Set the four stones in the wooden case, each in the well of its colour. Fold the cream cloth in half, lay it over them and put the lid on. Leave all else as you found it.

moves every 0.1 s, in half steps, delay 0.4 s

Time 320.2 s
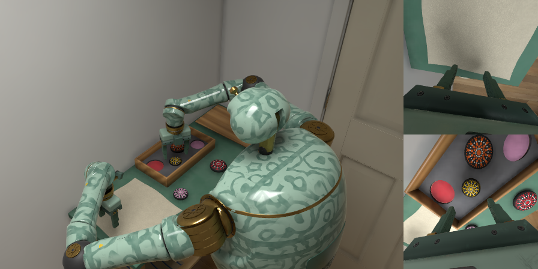C539 R482769538499600500593500537078e551695553 L429775469500600501576501435060e431723396

R515516416
R509520442
R505514470
hold
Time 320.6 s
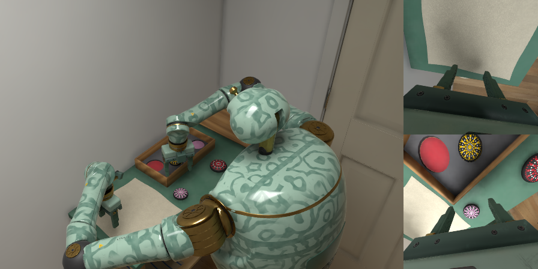C539 R486770516499600501593500537078e547696550 L429775469500600501576501435060e431723396

hold
hold
R501518501
R501536501
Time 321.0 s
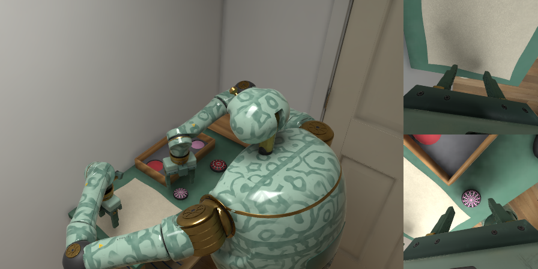C539 R487773508499600500593500537078e544698548 L429775469500600501576501435060e431723396

R501550499
R500550500
R500540500
R501526499500500500490
R500512500
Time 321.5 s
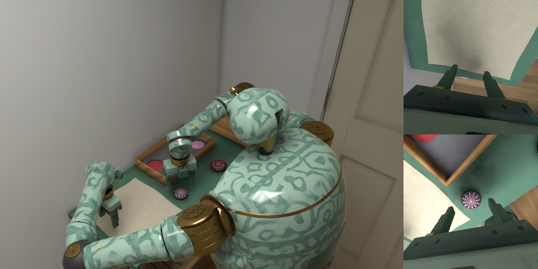C539 R487779508500600500593500537078e544702548 L429775469500600501576501435060e431723396

R500504500
hold
R501500499500500500481
hold
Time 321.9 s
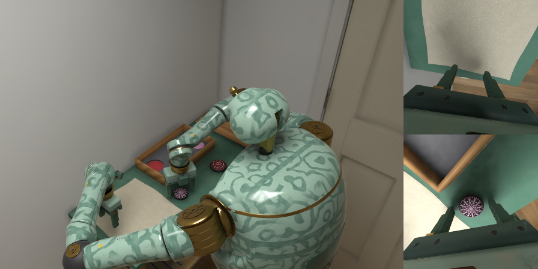C539 R487786508500600500593500537068e543706547 L429775469500600501576501435060e431723396

hold
hold
hold
R501500499500500500490
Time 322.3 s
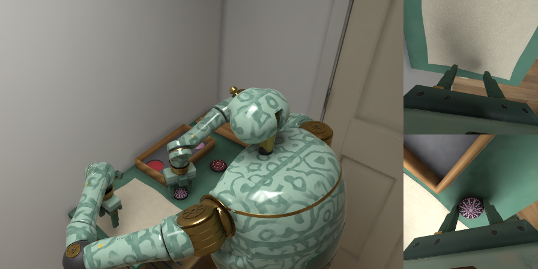C539 R487786508500600500593500537055e543706547 L429775469500600501576501435060e431723396

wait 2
R503478500
R501454501
R501426510500508500500
R506416524500516500500
R512432554500522500500
R518460581500524500500
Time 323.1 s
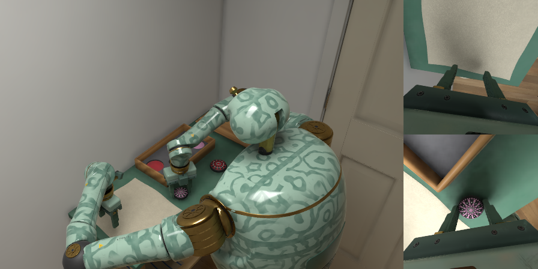C539 R487782508500600500593500537055e544703548 L429775469500600501576501435060e431723396

R520482598500524500500
R521494603500524500500
R523500601500524500500
R523500601500524500500
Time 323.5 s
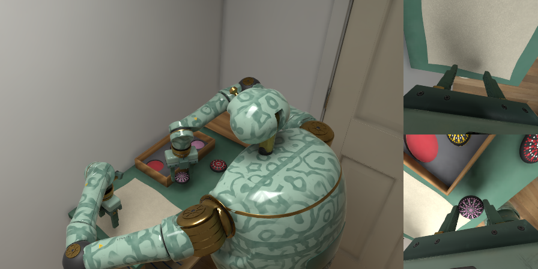C539 R490768521499600500598501522055e551695553 L429775469500600501576501435060e431723396

R521500603500524500500
R521500603501524499500
R521500603501524499500
R521500603501524501500
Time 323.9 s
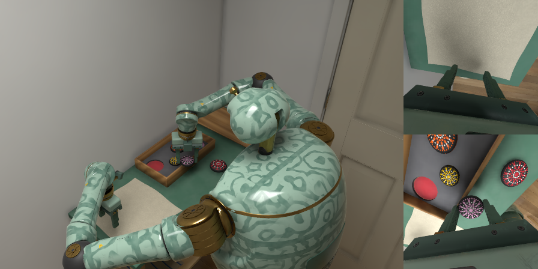C539 R494768540499600499600501507055e562695559 L429775469500600501576501435060e431723396

R522504600501524501500
R522506594501522501500
R517510574501518499500
R512514551501512499500
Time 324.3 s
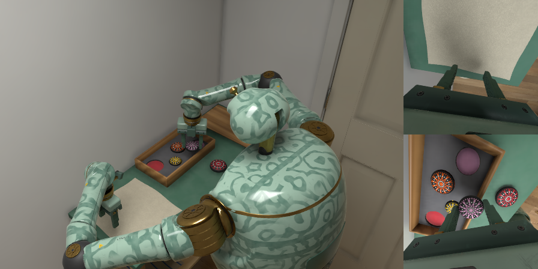C539 R498768561500600500599500489055e569695561 L429775469500600501576501435060e431723396

R505510526
R501502507501502501500
hold
hold
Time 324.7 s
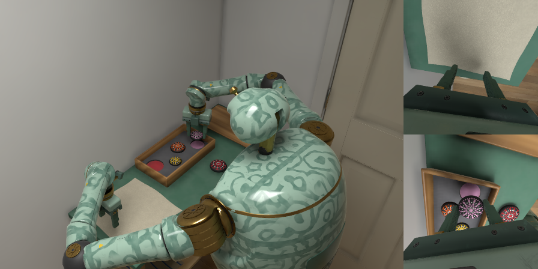C539 R502771578500600500597500476055e571697562 L429775469500600501576501435060e431723396

R501522499
R501544499
R501550499
R500538500500500500500
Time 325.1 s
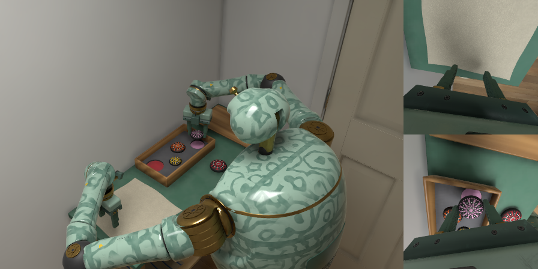C539 R502771578499600500597501475055e571698562 L429775469500600501576501435060e431723396

R501528499
R501518499
R501508499
R500502500500500500510
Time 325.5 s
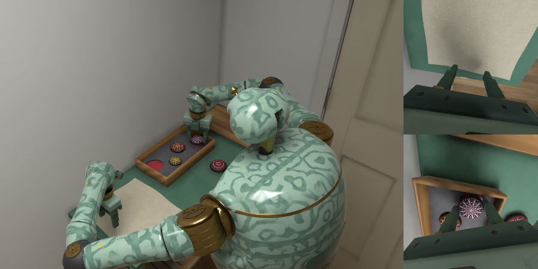C539 R502781578500600500597500475055e570703561 L429775469500600501576501435060e431723396

R499500499500500500509
hold
R501498499
hold
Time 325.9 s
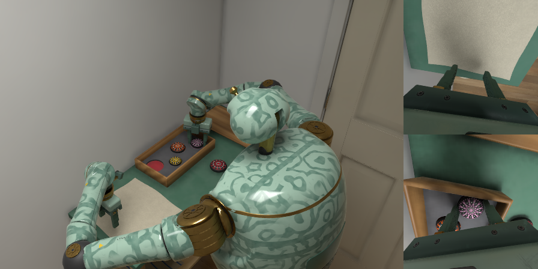C539 R502783578500600500597500475063e569704561 L429775469500600501576501435060e431723396

hold
hold
R500482500
R501462499500500500507
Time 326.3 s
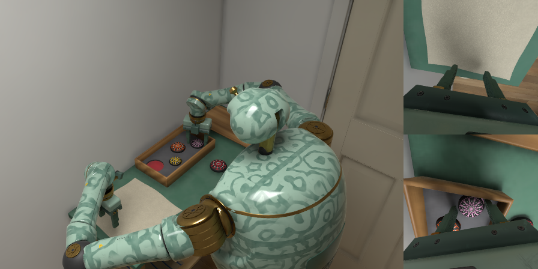C539 R502783578500600500597500475064e569704561 L429775469500600501576501435060e431723396

R505438493500498500500
R513428482500496500514
R531446457500496500500
R549476430500494500505
R560496415500492500500
